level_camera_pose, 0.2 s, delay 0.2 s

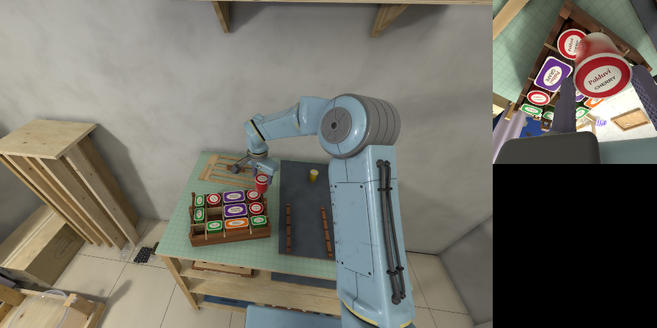R 36 551 540, 0 100 0, 79 0 -61, 52. Camera 740, 0 68 73, 100 0 0
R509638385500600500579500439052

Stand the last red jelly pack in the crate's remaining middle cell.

R486639376500600500579500439049
